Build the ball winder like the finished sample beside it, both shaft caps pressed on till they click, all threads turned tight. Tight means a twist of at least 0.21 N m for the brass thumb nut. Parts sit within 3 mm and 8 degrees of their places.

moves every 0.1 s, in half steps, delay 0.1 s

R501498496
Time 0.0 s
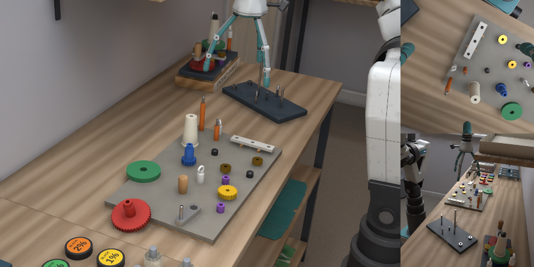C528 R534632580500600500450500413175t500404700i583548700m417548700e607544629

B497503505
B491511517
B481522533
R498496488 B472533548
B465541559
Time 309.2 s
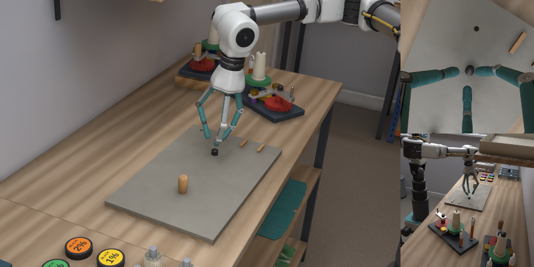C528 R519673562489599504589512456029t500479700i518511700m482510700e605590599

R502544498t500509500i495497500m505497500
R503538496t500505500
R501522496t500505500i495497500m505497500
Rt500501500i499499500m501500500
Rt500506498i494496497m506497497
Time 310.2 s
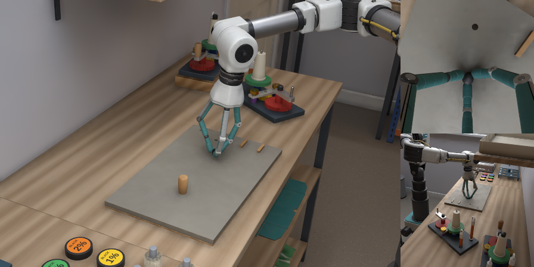C528 R519682562489599504589512456012t500489698i512507699m489507698e604594598

R516460539
R526446567
R535438590
R541434605e581478514
R543436614e583482513
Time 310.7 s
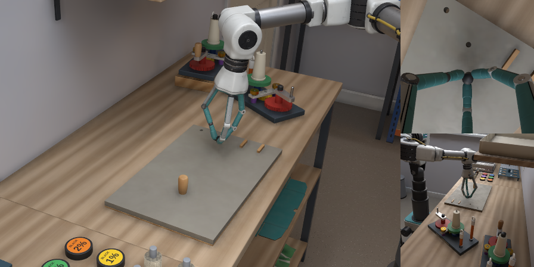C528 R522675571489599504589512456012t500488699i511507699m489506698e612592600

R545438618e578480508
R545440618e574486505
R545440620e562492503
R547442618e554496502
R547444620t500511496m514493495e548494501
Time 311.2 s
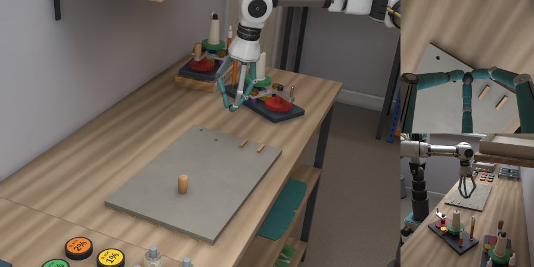C528 R531663595489599504589512456012t500488699i511507699m489506698e627588602

R545442620
R547442618
R547442618
R545444618
R547444620
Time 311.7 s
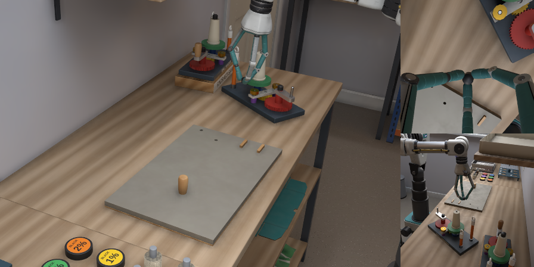C528 R540652619489599504589512456012t500489699i511507699m489507699e636587602

R547444620
R547442620
R547442618
R542446611
R540452599e470478496
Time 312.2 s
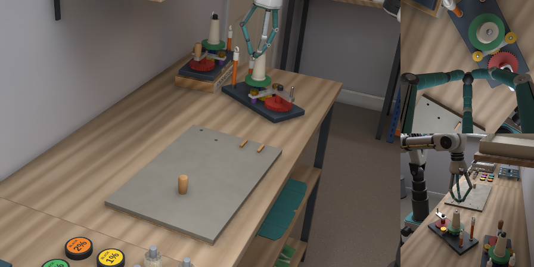C528 R549641644489599504589512456012t500489699i511507699m489507699e636585602

R531468575
R521490548
R513516524
R505534509
R502536500
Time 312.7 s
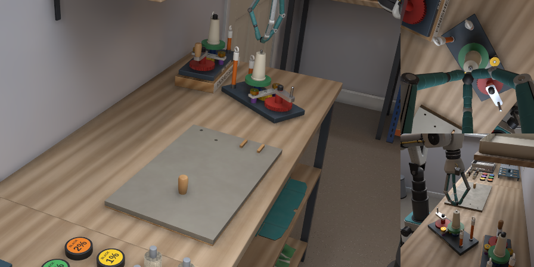C528 R555637659489599504589512456012t500489699i511507699m489507699e632582602

R501524496502500500500
R501510496
hold
hold
hold
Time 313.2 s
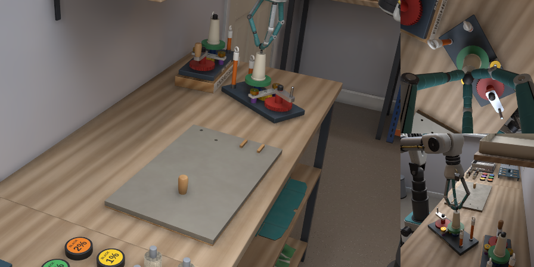C528 R555642660489599505589512456012t500489699i511507699m489507699e633584602

hold
R502500498502500502500i485492494m514491494
R502504498
R502506498
R500508498502500502500
R501508496
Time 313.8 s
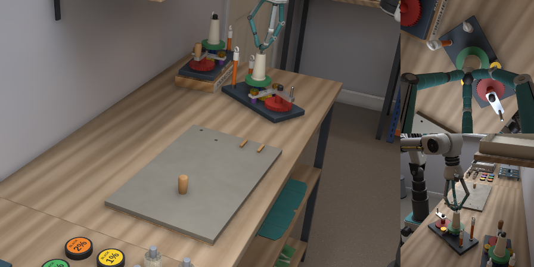C528 R555643660488599505589513456012t500489699i511507699m489507699e634584602

R501510496
R501508496
R501508496
Rm515493494
hold
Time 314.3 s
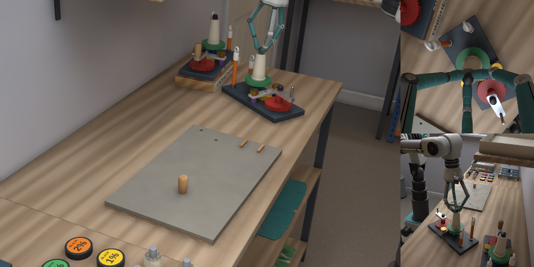C528 R555645660487599506589514456012t500489699i511508699m489507699e635585602

hold
Rt500505498i492496497m507496497
Rt500499500i499500500m500499500
R500498498i501501500m499500500
R500494498t500498500i501501500m499500500
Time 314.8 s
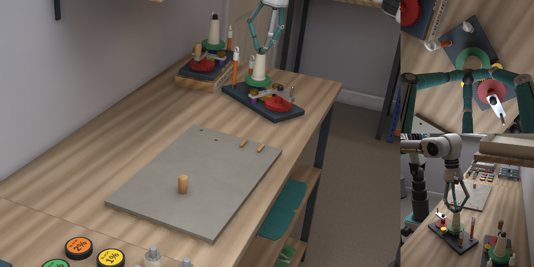C528 R555645660487599506589514456013t500489698i512508699m489507699e635585602

R503488496t500498500i502501500m499501500
R503480496t500497500i502501500m498501500
R505472495i502501500m498502500
R503472496t500497500m498501500
R503478496t500497500i502500500
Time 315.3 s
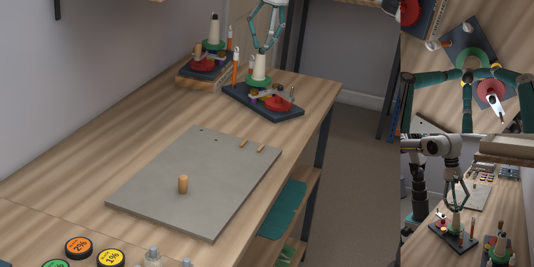C528 R555644660487599506589514456020t500485699i514509699m486509699e635585602

Rm499500500
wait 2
Rt500499500
Rt500499501
Rt500503501i497498501m503498501
Ri497498500m503498500
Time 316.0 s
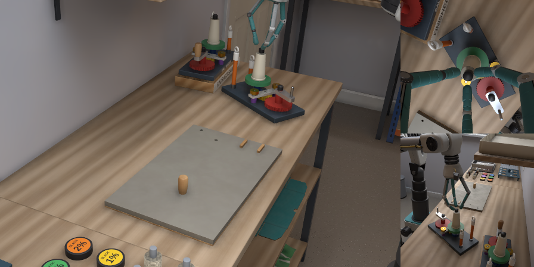C528 R555641660487599506589514456025t500481699i516510699m484509699e635584602

R501498496t500505500i496498500m504498500
R501500496t500506500i495497500m505497500
hold
R501500496t500505500i496497500m504497500
R501500496t500504498i496497498m504497498
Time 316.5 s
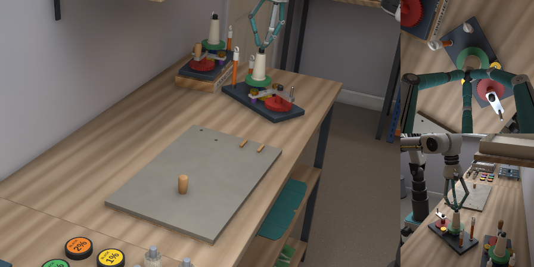C528 R555642660487599506589514456009t500489700i510506700m491505700e635584602

R501502496t500508497i490494496m510495496
R501506496t500500501i499500500m501500500
R503512496t500498502m499501502
R502516498t500498501i502501502m498501502
R500522498i502501502
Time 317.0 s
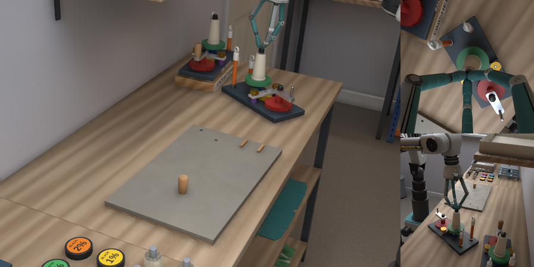C528 R555642660487599506589514456002t500492700i506503698m494503698e635585602

R500528500i502502502
R500532500m498501502
R498534500
R498532502i500502502
Rt500504499i495498499m504497499
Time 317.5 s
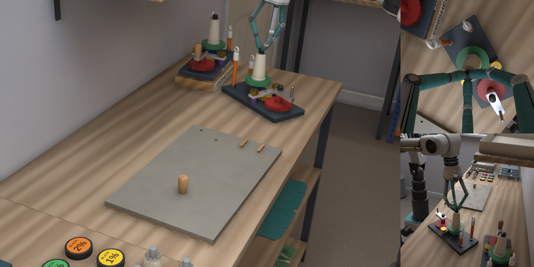C528 R555643659487599506589515456006t500491699i510505699m493505699e635585602

Rt500507498i491495497m508494497
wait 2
R500508502t500505499i493496498m506496498
R500490502t500502500i498499500m502499500
R500472502t500499500i501500500m499500500
R503458496t500498500i502500500m499500500
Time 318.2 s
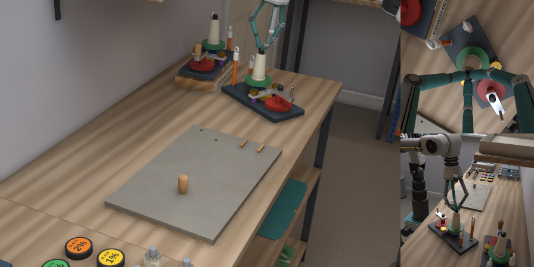C528 R555643660487599506589514456006t500493699i509506699m492506699e635585602

R515454482500494500500t500496500i503501500m499500499
R528460460500488500500t500493500i506504500m495503500
R532476424500476498500t500488500i509506500m490505500
R522488392502468498500i507505501
R506500365503460496500
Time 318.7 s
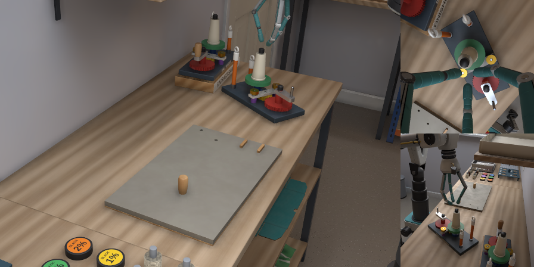C528 R558637656487599505591514461021t500484699i516509699m487509699e639584601

R490510353501458496500
R476516349501456496500
R468518350499456496500
R462520351501456496500
R460522352501456496500
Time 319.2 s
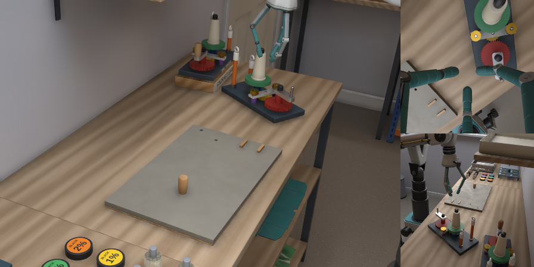C528 R555639625489599503599512491031t500478699i519511700m482511699e648587601

R455524354501456496500
R453524355499456496500e463488506
R451524357499456496500e448484506
R451524357501456496500e443486503
R449526357501456496500e431492504
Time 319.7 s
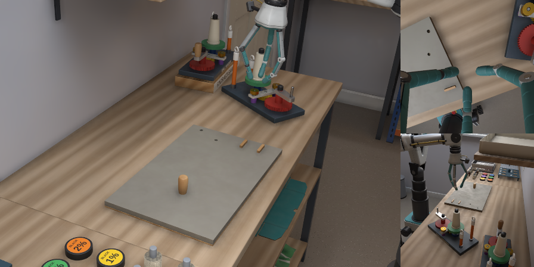C528 R547644599491600501598509519031t500478699i519511700m482511699e641586601

R449526359501456496500e419492500
R447526358501456496500
R447526358501456496500
R445528358500456498500
R442528360500456498500e391500484
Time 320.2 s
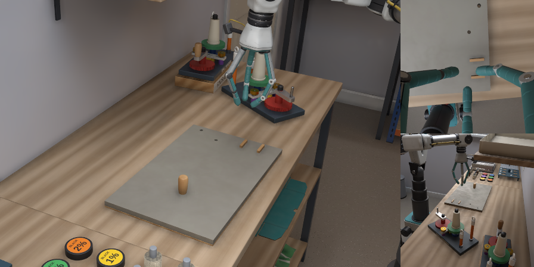C528 R535650569494600500586505550031t500478699i519511700m482511699e624583601

R440530361500456498500e381498474
R438530363501456496500
R435530365501456496500
R433530365501456496500
R429532368500456498500
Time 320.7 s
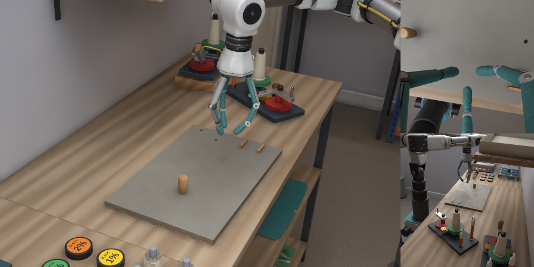C528 R523657542497600499567503574031t500478699i519511700m482511699e598583596

R422534373500456498500e373512430
R414538384500458498500
R410538399502460498500
R416534429502466498500
R431528459502474500500
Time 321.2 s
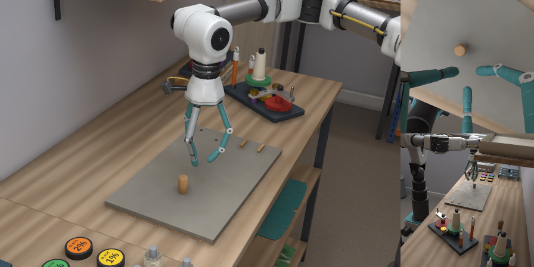C528 R506664519500600500543501590031t500478699i519511700m482511699e572585582

R456516483500484500500
R479508495
hold
hold
hold
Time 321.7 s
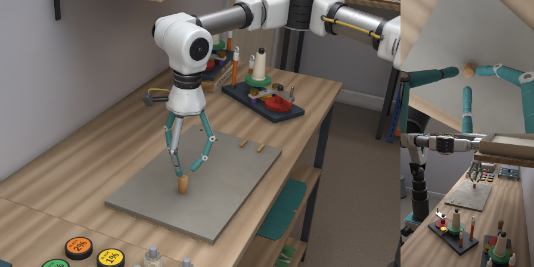C528 R499667515500600500534500594031t500478699i519511700m482511699e564588575

R500508498
R500520498
R502538500
R500548498t500501501i497498500m501499501
R500548498t500504501i495497500m503498501
R500540498t500504500i495497500m504498500
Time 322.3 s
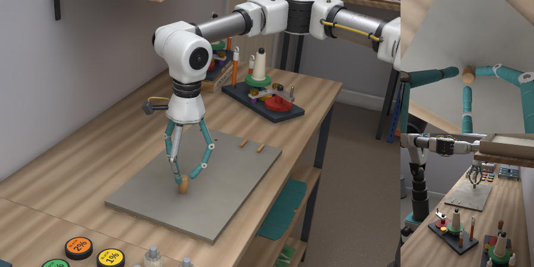C528 R498672516500600500534500594030t500478699i519511700m482511699e564590575

R500524498t500506500i496498500m505497500
Rt500505498i495497498m506497498
Rt500502500i498499500m502499500
Rt500503499i495497498m504497498
Rt500508498i490494497m510494497
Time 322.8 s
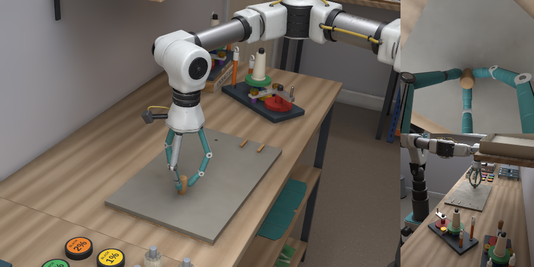C528 R498678516500600500534500594019t500484699i514508699m486508699e564593575

Rt500512496i484491494m516491494
Rt500512496i484491494m516491494
R504496499
R512486512500504500500
R524476528500508500500i484493494
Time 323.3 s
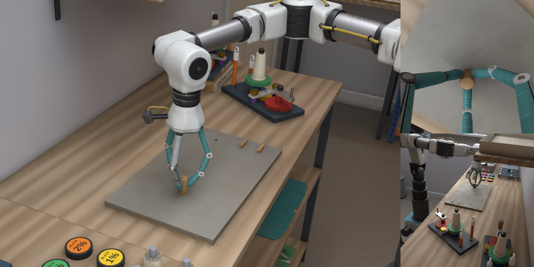C528 R499678516500600500534500594016t500486699i512506699m487508699e564593575

R542464557500516500500
R558460582500520500500
R572458602500526500500
R580460611500528500500e612476574
R584462616500528500500
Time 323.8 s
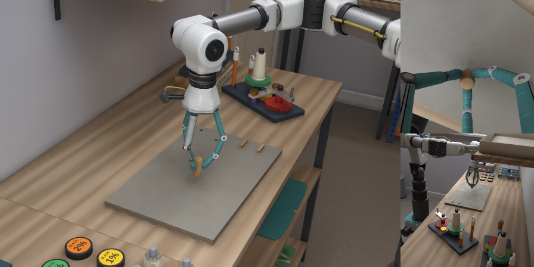C528 R508671530500600499546501589016t500486699i512507699m487508699e575590584

R584464616500528500500
R584466616500528498500
R584468616500528498500
R584468616500528498500
R586470616502528498500
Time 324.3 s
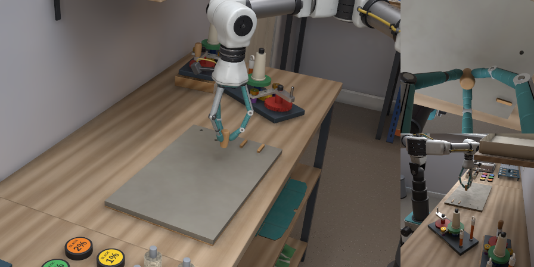C528 R525665554499600499562501578016t500486699i512507699m487508699e600587597

R585470618502530498500
R585470618502530498500e623494517
R583470618500530500500i484494494m516490494
R583470618500528500500
R585472618500528498500
